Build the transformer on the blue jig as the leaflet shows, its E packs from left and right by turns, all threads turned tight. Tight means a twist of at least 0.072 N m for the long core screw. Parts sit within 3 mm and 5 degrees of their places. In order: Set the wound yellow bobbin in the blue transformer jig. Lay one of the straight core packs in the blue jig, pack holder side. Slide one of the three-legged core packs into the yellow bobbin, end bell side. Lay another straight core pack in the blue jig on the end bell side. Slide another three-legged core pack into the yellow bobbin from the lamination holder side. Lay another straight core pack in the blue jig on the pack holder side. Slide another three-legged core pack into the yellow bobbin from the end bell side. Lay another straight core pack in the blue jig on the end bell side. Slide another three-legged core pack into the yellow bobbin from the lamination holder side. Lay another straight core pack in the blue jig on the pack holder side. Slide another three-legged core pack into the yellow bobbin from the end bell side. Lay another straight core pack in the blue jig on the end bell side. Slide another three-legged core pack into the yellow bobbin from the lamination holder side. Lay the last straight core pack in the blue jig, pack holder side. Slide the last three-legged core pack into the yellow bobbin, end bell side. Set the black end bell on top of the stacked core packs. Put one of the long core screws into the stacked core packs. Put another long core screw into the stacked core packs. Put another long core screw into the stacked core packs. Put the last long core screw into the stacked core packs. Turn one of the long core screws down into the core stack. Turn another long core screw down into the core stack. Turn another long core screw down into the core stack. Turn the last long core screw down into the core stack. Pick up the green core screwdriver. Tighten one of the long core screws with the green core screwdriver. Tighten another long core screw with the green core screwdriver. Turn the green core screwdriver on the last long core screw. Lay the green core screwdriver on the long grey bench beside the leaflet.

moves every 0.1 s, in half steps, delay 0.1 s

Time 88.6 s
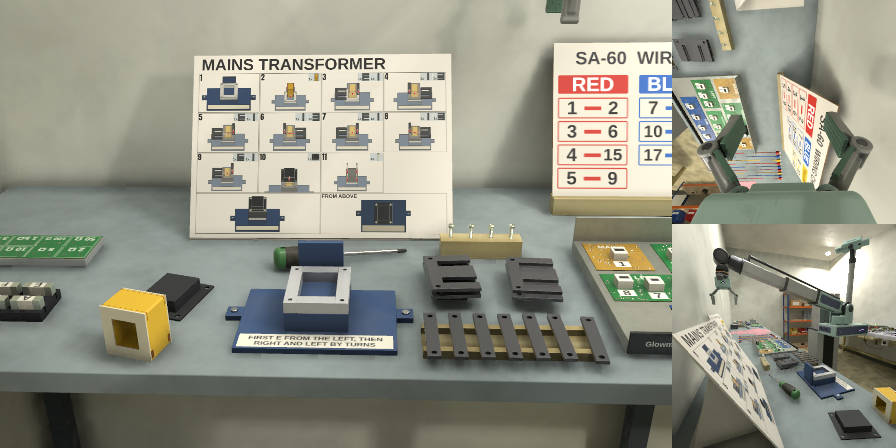C524 R588542540500600500506500600096e590492516

hold
B495500500
B482500500
B466500500
B454500500
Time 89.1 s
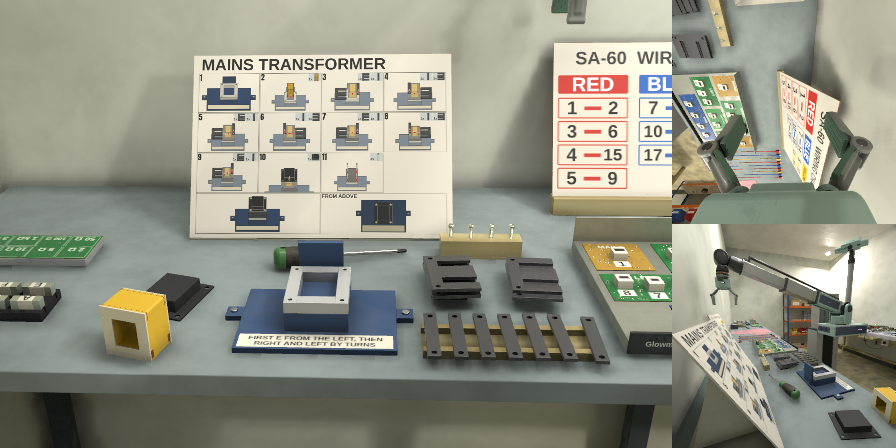C524 R595542540500600500506500600096e597492516

B452500500
B459500500
B472500500
hold
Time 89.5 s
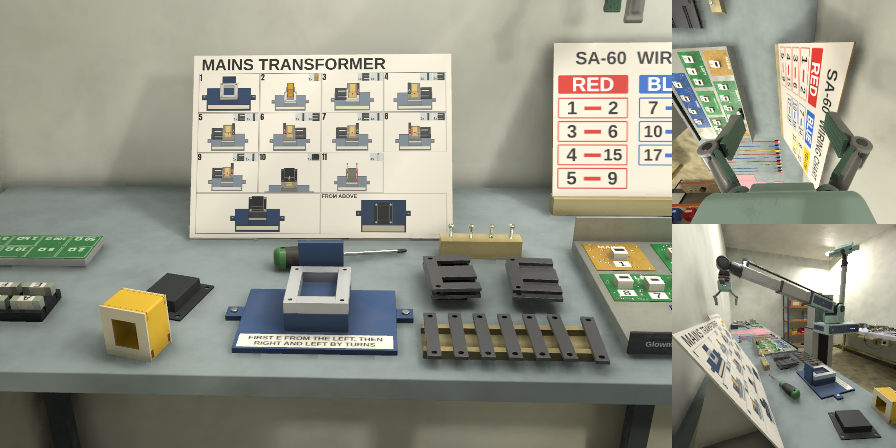C524 R613542539500600500506500600096e615492515

hold
hold
hold
hold
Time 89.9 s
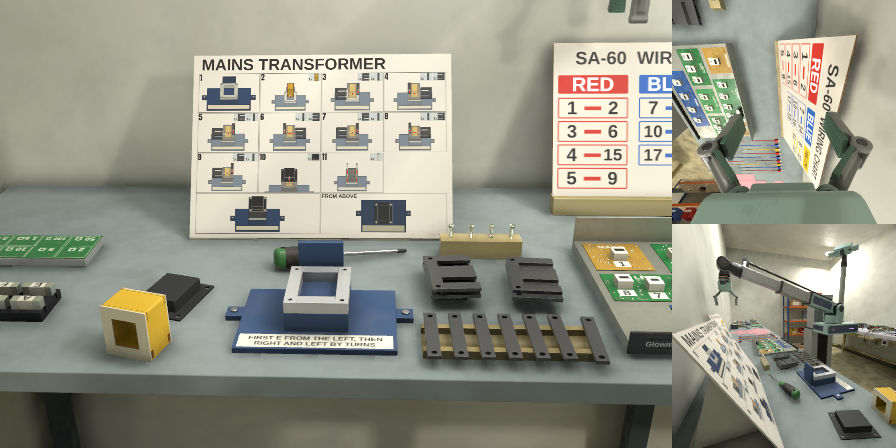C524 R613542539500600500506500600096e615492515

hold
hold
hold
R494502497
R484502491
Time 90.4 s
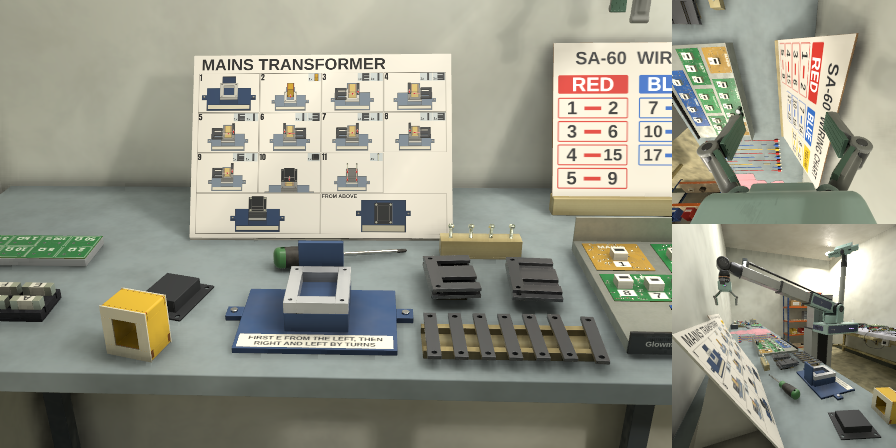C524 R613542539500600500506500600096e615492515

R469506481500502500500
R452510471500502500470
R433514461500504500500
R414518451500504500500
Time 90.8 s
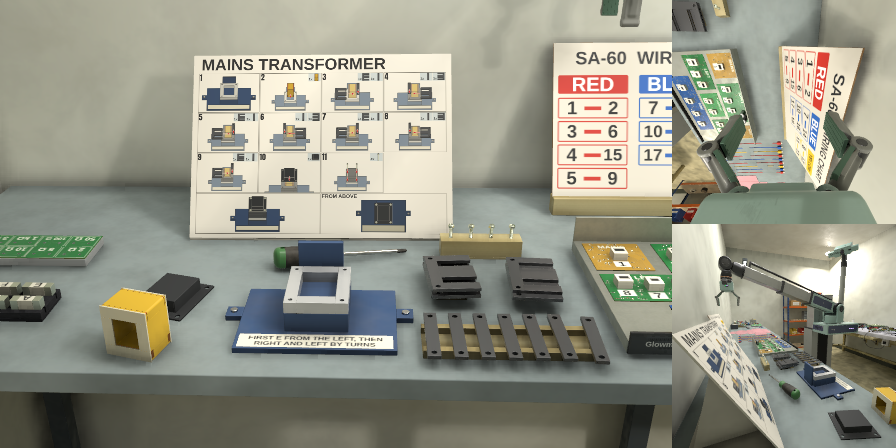C524 R606544535500600500507500600095e609494511

R391520439500504500500
R375524430500506500500
R364528422500506500500
R357534419500506500500
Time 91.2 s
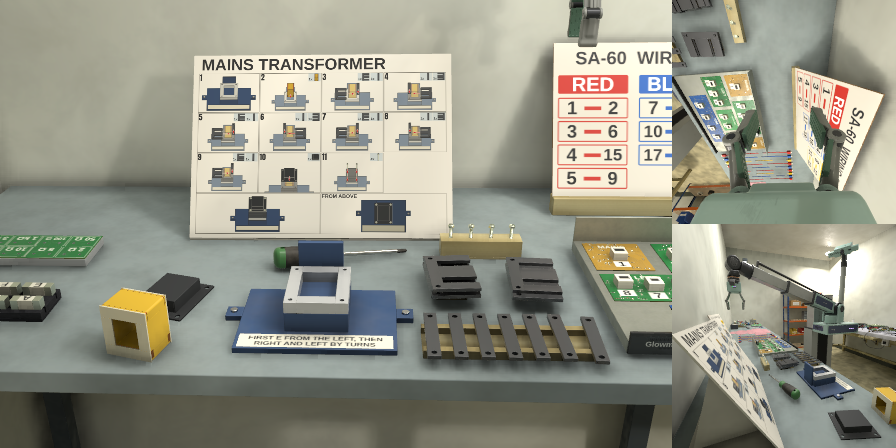C524 R589547525500600500510500599066e597496503

R354538416500506500500
R354542416500506500500
R354546416498506501500
R354548416499506503500
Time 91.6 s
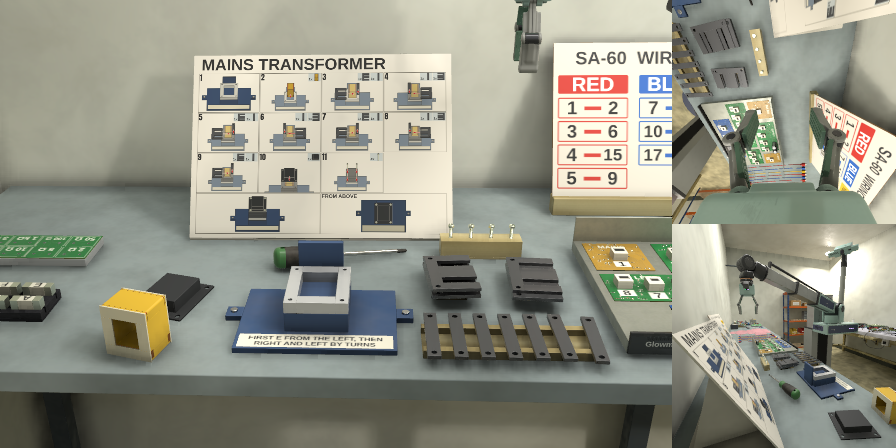C524 R562554510501600500514500599066e570503487

R354552416499508503500
R354554416
R354556416500506500500
R354558416500506500500
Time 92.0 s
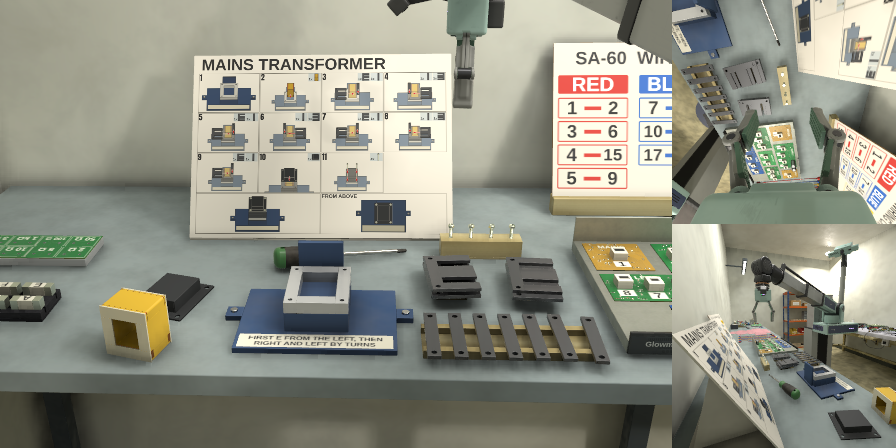C524 R541562498500600500517500598066e555509477

R354556416500508500500
R355556415
R355558415498506501500
R354556416498506501500
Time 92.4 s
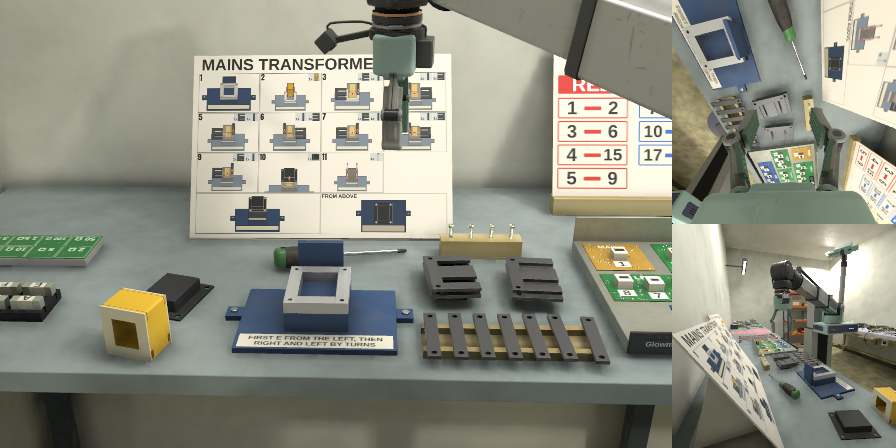C524 R517571484501600500521500598066e533518465

R354556416501508502500
R354554416501508502500
R354548416
R354546416498506501500
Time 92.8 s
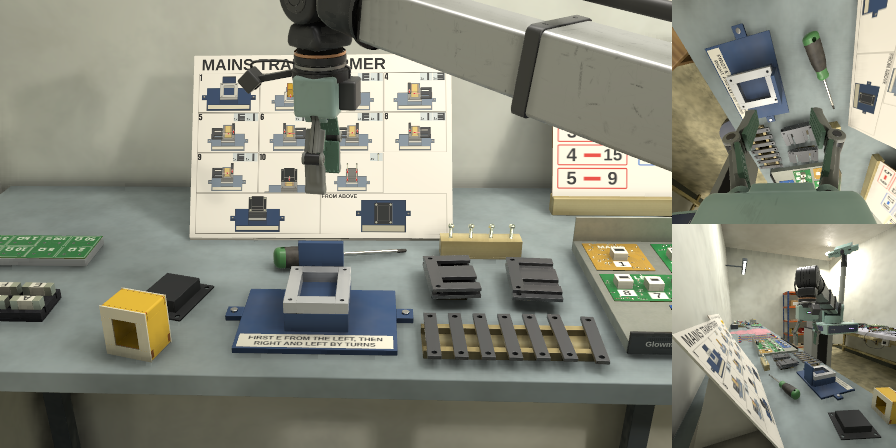C524 R493581470500600500525499597066e512526453

R354542416498506501500
R355538418500508500500
R357534419
R361530421500506500500
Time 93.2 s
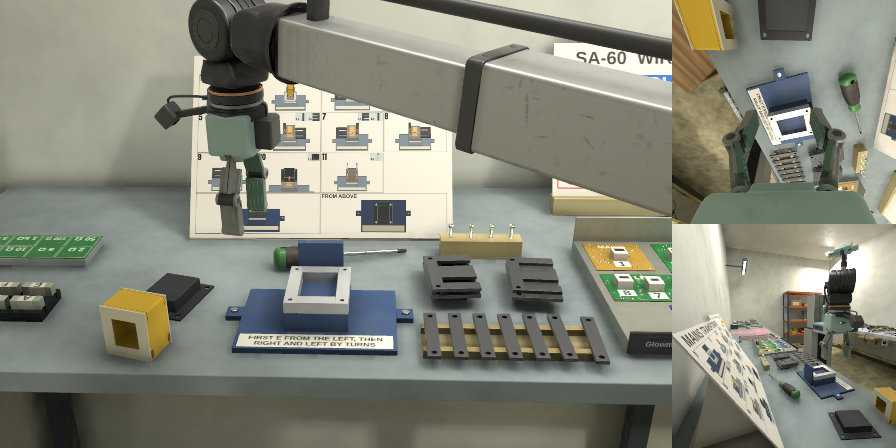C524 R468588456500600500529500596066e490532441

R373526426498506501500
R386522435499506503500
R407520446
R426516456
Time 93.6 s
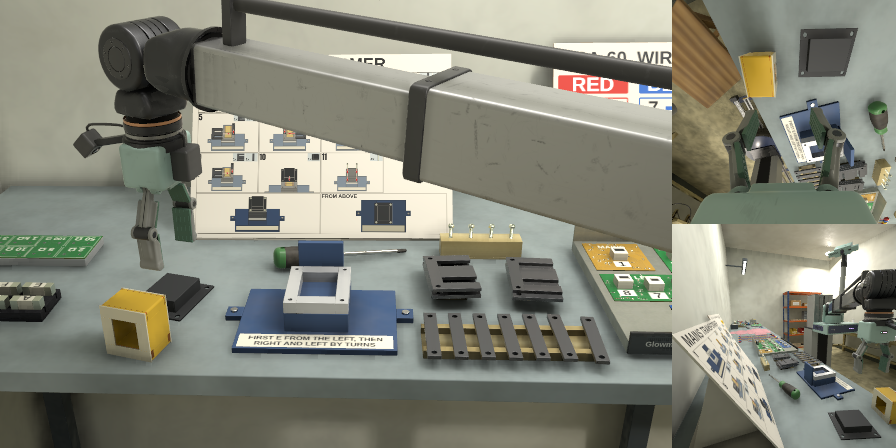C524 R447592444500600500532500595066e470536431

R447510470500502500500
R465506478
R481502490
R493502495
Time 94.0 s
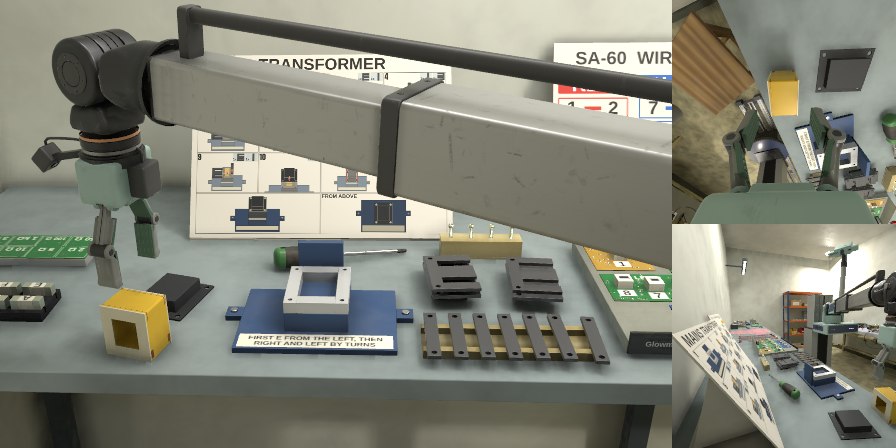C524 R438594439500600500533500594066e459538425

hold
R499500498
hold
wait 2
R501524502
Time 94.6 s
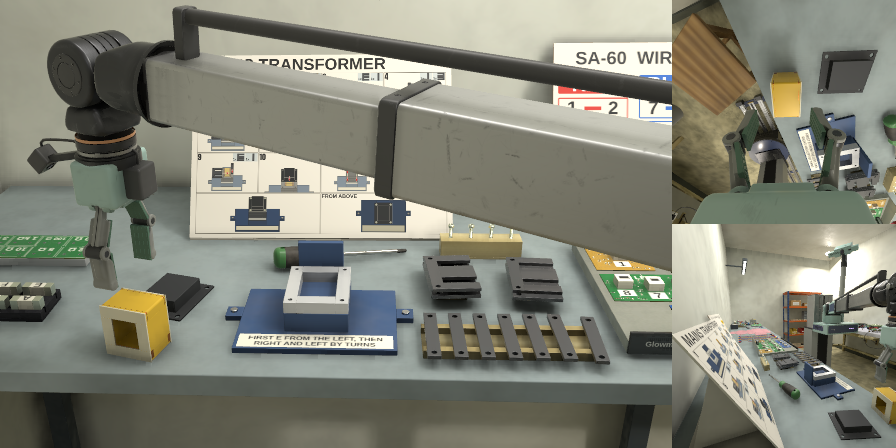C524 R438594439500600500533500594066e459538425

R500548504
R501570506
R501574506
R502558504
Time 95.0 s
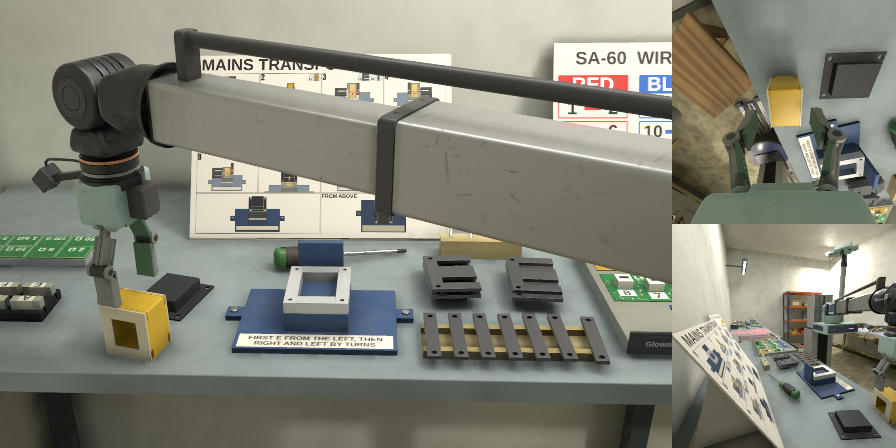C524 R438601439500600500533500594066e459543426

hold
hold
hold
R500500500500502500460
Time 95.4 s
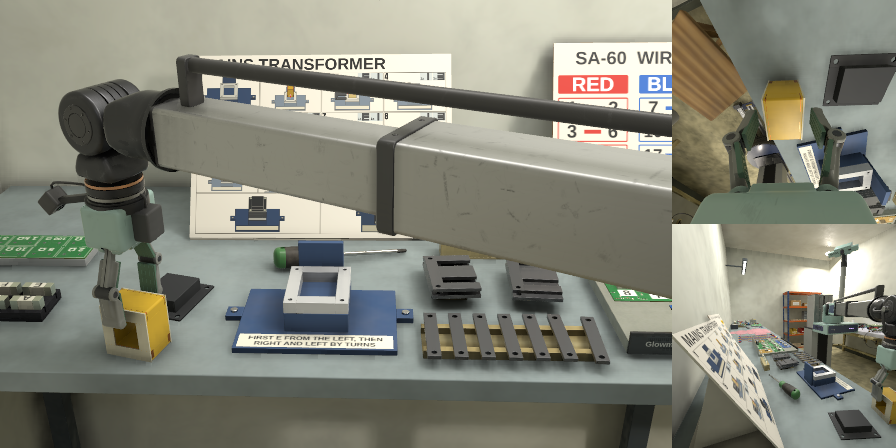C524 R438607440500600500533500594066e459550426

R500500500500502500460
R500500500500500500460
R500500500500500500460
R500500500500500500490
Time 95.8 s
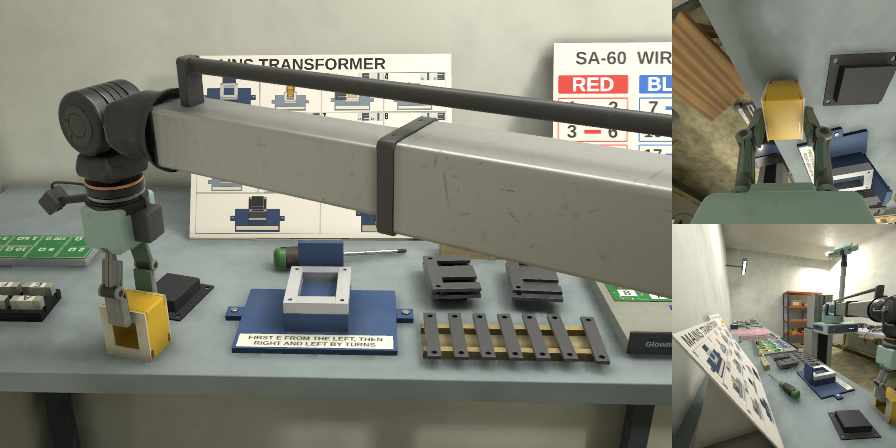C524 R438607440500600500533500594045e459550426

R500500500500500500490
R500500500500500500490
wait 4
R503492501500502500500
R508482502500506500500
R527462508500518500500
R552440515500534500500
R584420525500556500500
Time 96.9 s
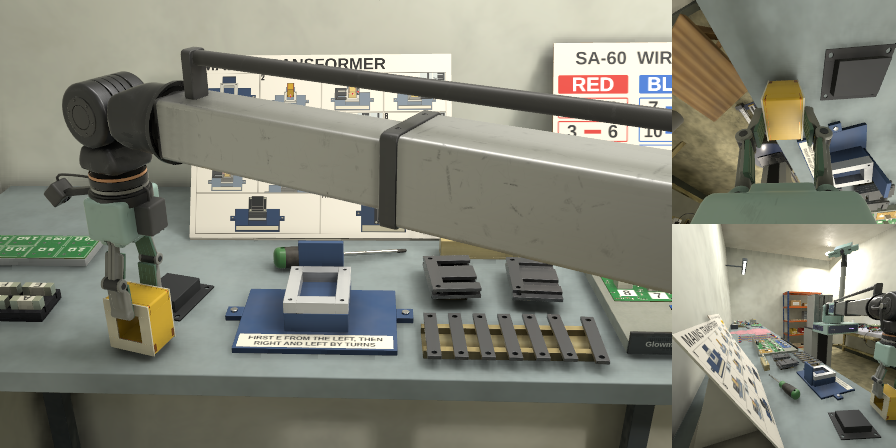C524 R441604440500600500539500592045e460548426

R611410532500574500500
R635412538500590500500
R648422542500598500500
R654442543500602500500
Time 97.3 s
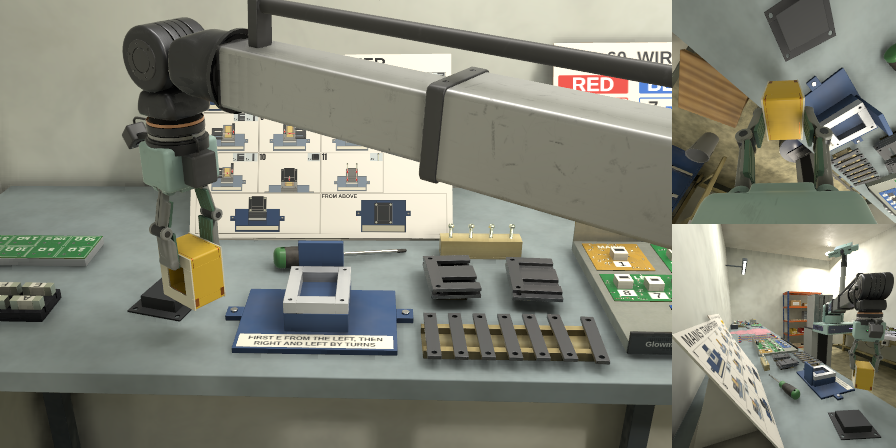C524 R462589447500600500578500562045e482534431

R651460543500602500500
R638478539500594500500
R619490533500582500500
R589494524500560500500
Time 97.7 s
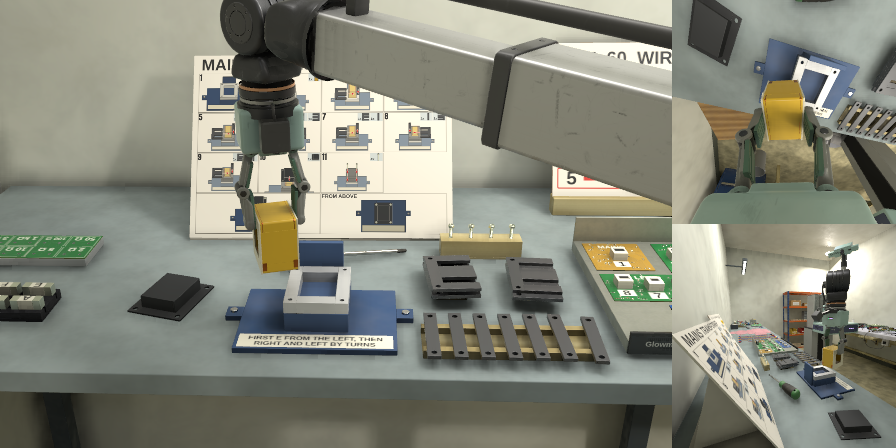C524 R483584453500600500598500518045e499530435

R560496517500540500500
R533496509502522499500
hold
R504498500
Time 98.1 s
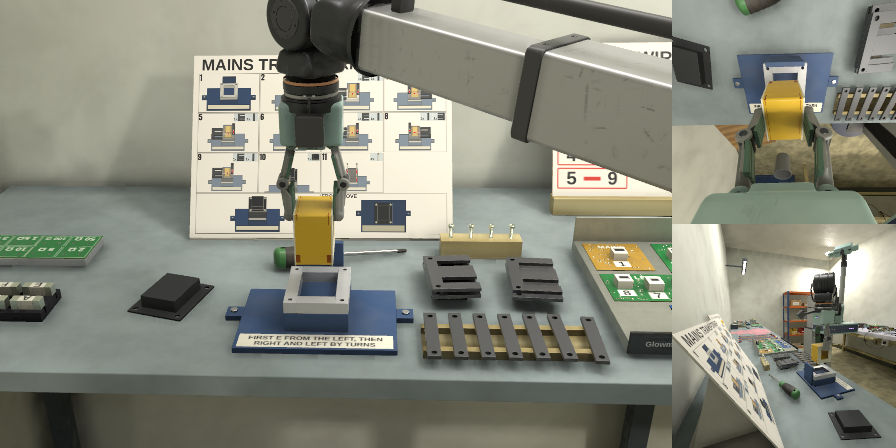C524 R493584456500600500600500495045e511530438

hold
hold
R503522501496500505500
R504542503490500508500
R505550504488502511500
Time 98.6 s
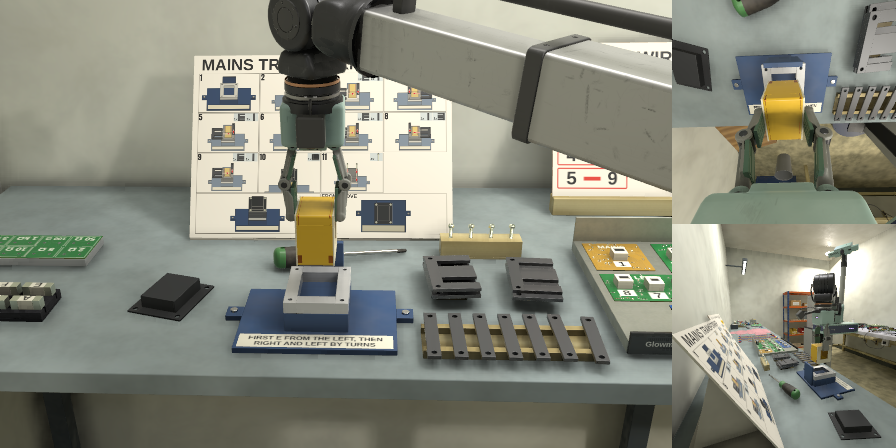C524 R493585456499600500600501494045e511530438

R506540506490502510500
R506528503493500508500
R503518501
R503512501
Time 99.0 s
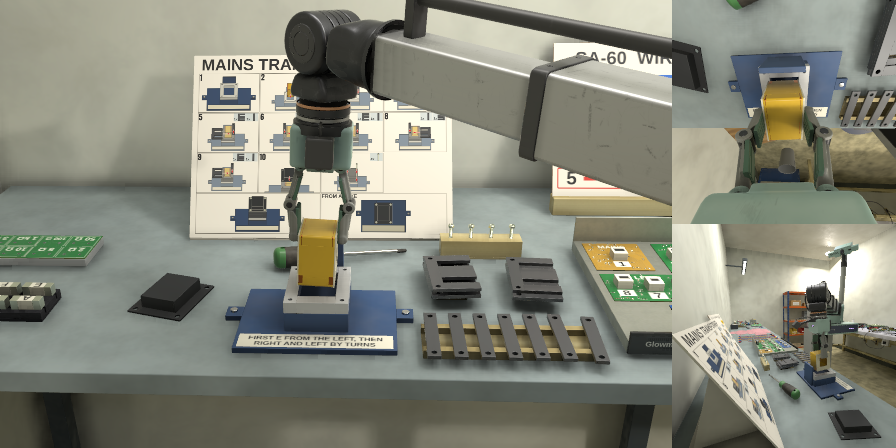C524 R494592456494600494600506493045e515537441

R504506503500500500500
R503504501504500495500
R498502496509500491500
R494506494511500487500
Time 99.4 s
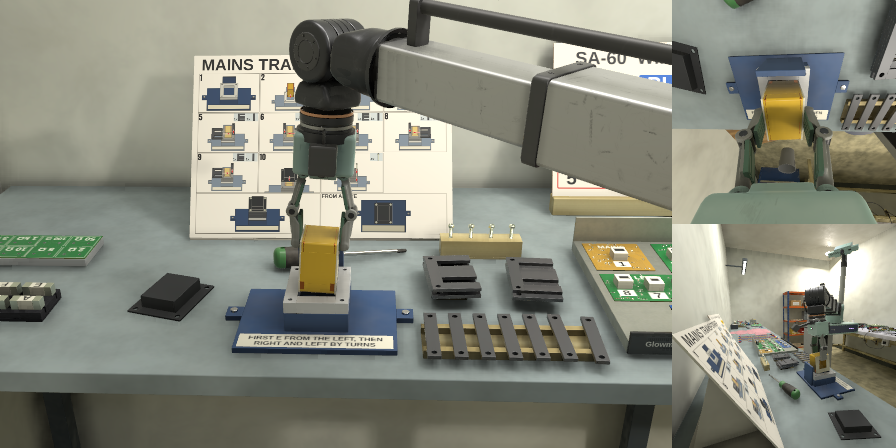C524 R494594456494600494600506494045e514539441

R494510494509500488500
R495516496
R498516496
R499512498502500499500
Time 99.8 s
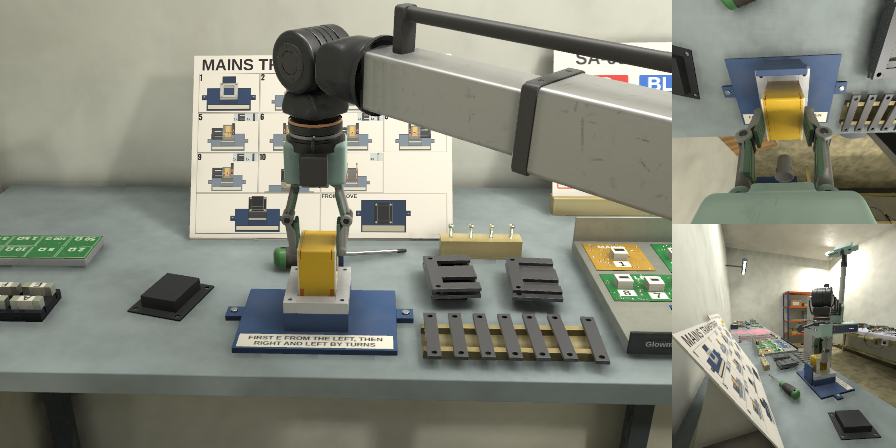C524 R493597456500600499600500494045e511541438

R499508498
hold
R500500500
hold
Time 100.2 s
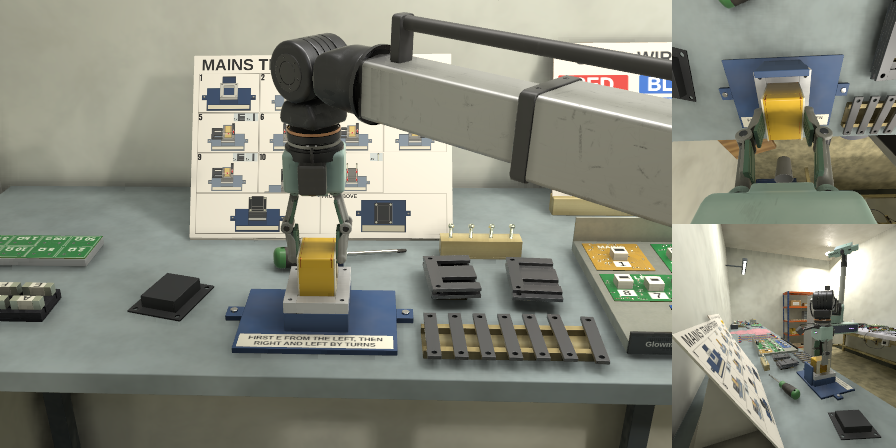C524 R493598455500600500600500494045e511542438

hold
R500502500500500500510
hold
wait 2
R500500500
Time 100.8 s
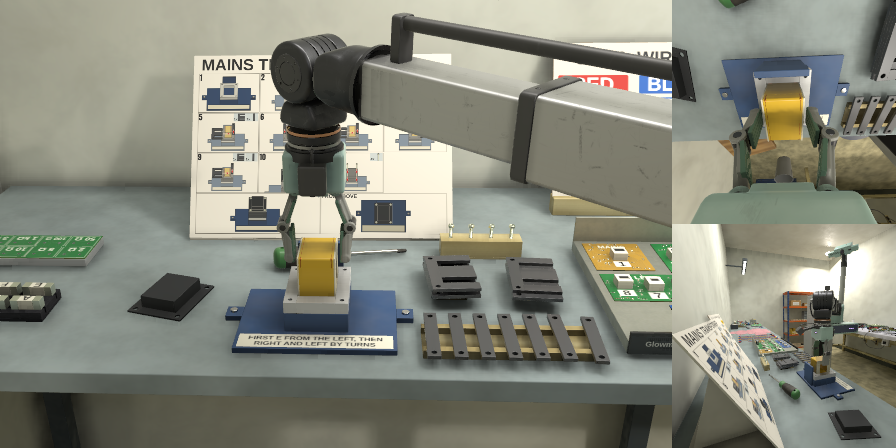C524 R493598456500600500600500494056e511542438

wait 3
R500480500
R502460499500500500465
R518442495
R539438488
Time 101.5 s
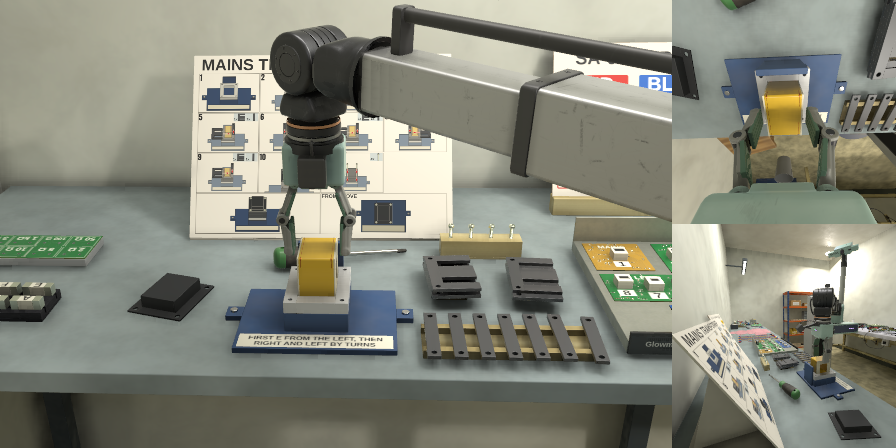C524 R494593455500600500600500494042e511538437

R570456473
R592482459
R602516444
R600544433
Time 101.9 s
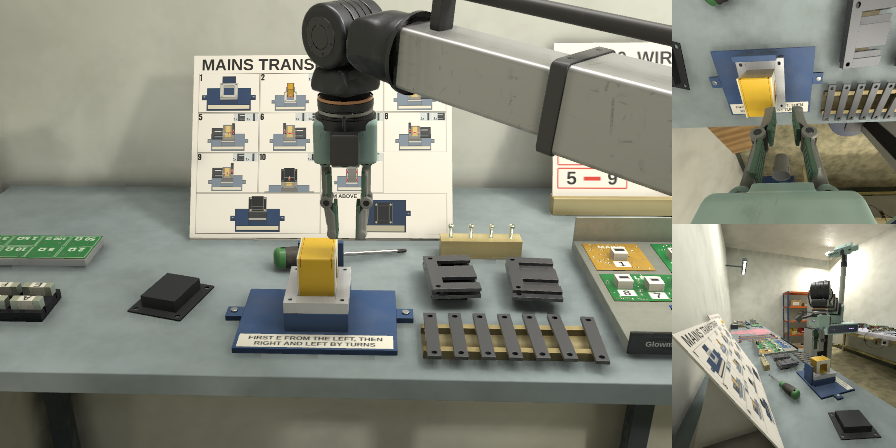C524 R505588451500600500600500494021e520533434

R592574422
R583592414
R573598409
R561592412
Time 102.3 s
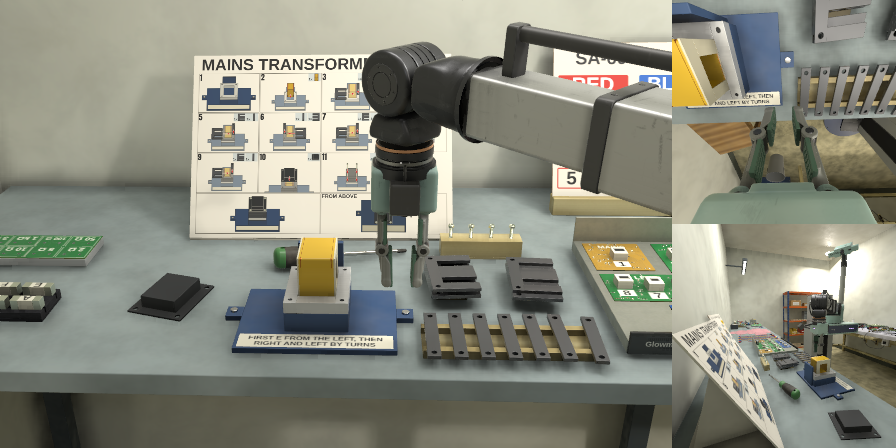C524 R520600438500600500600500494021e535542421

R542572431
R524550457
R510528481
hold
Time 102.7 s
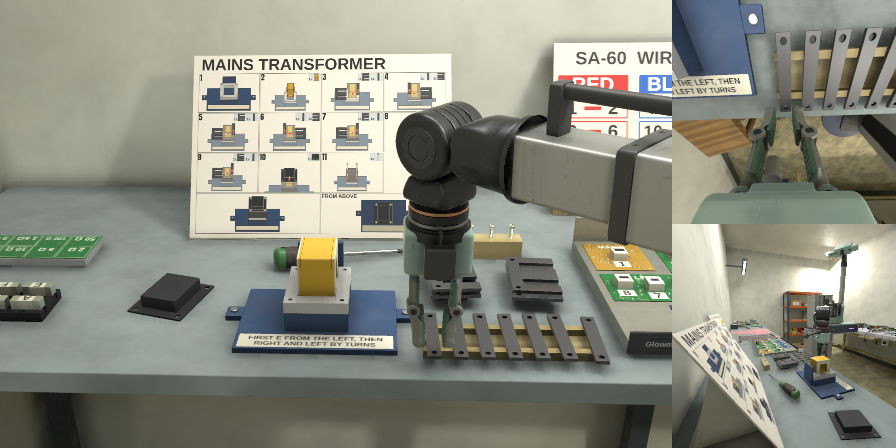C524 R527612427500600500600500494021e544554409

hold
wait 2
R499506498
R499512498
R499518498
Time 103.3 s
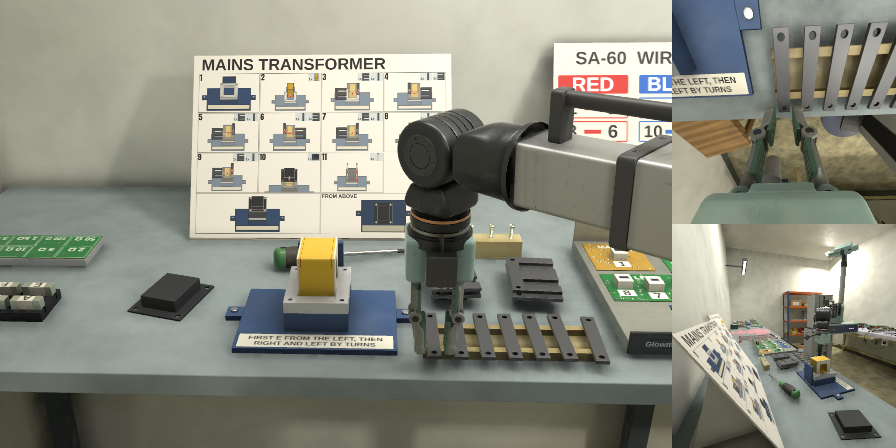C524 R527613427500600500600500494021e544555409

R500518500
hold
hold
R500502500
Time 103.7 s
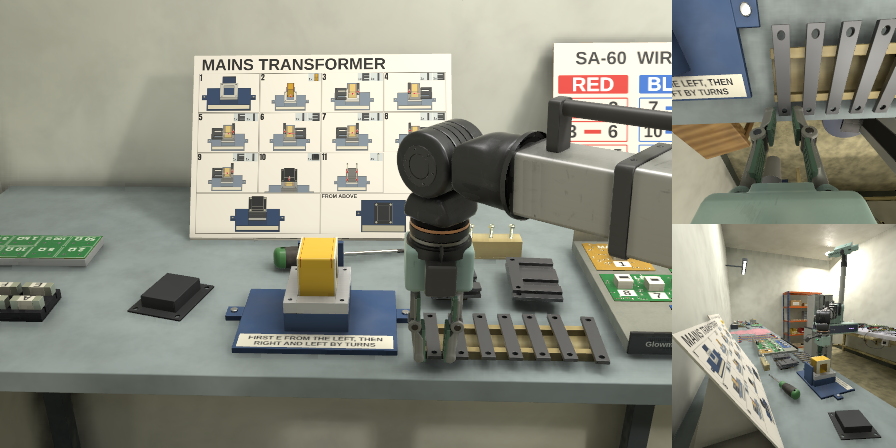C524 R527616427500600500600500494021e544557409

R500502500500500500479
hold
hold
hold
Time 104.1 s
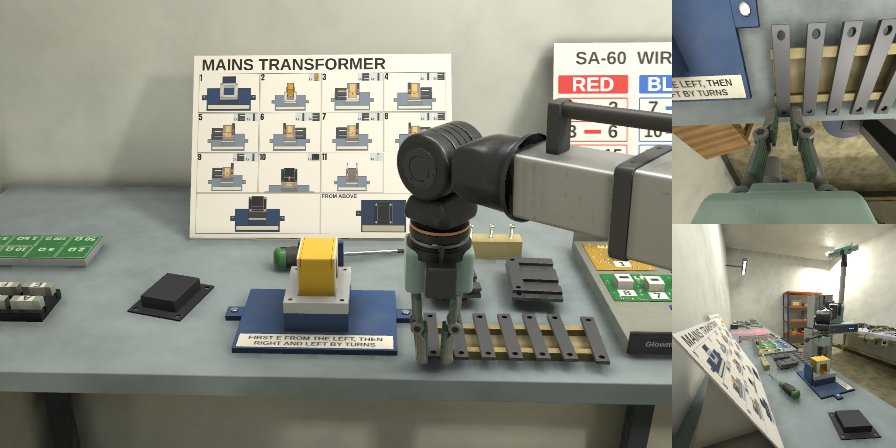C524 R527616427500600500600500494015e544558409

hold
hold
R478476514
R453452530
R423432547
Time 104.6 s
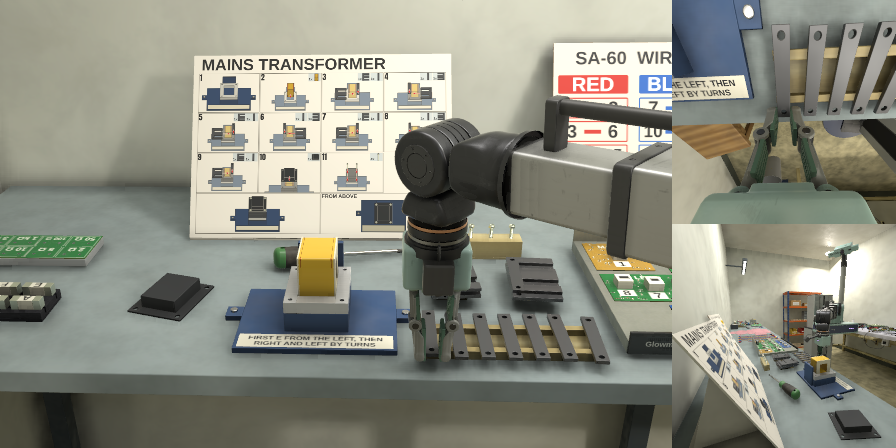C524 R525614428500600500600500494015e543557409

R405430559
R397448566
R399472565
R421496548
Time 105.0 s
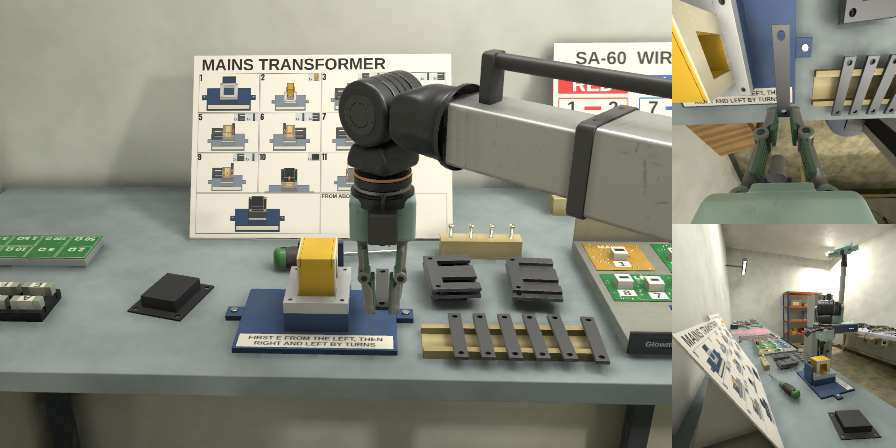C524 R510604437500600500600500494015e530548418

R448508531
hold
R492506507
hold
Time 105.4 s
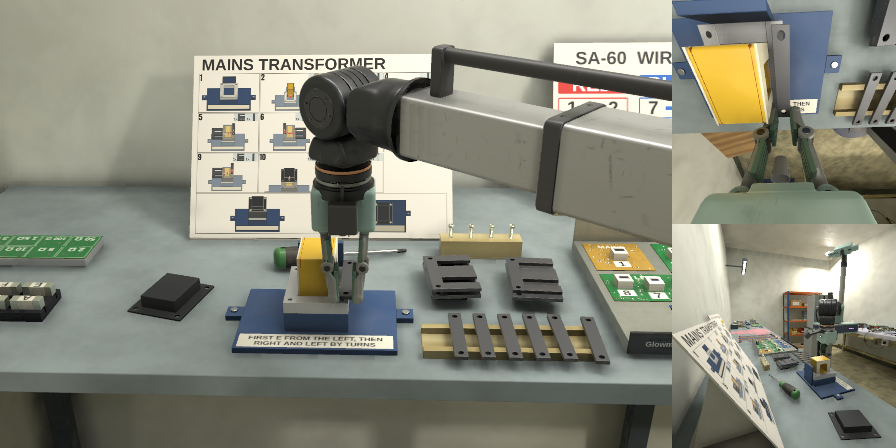C524 R502605443500600500600500494015e519548425

hold
hold
R495502503
R492506507500498500500
hold
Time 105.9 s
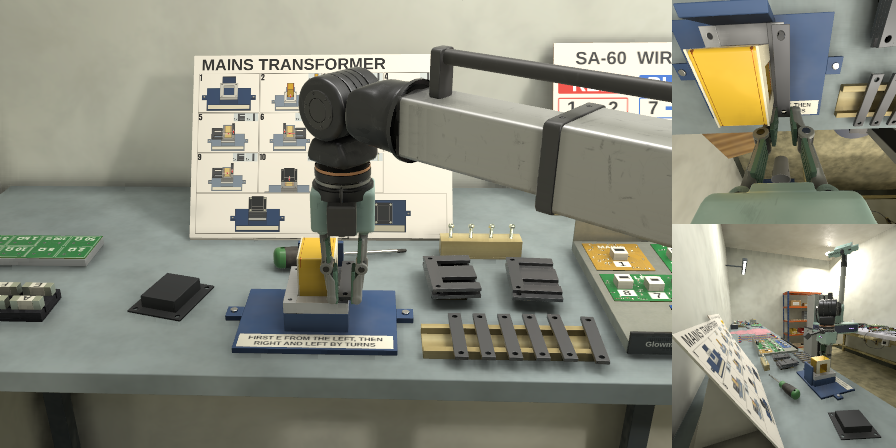C524 R501605443500600500600500494015e519548425

R496506505
R498504501
R500504500
hold
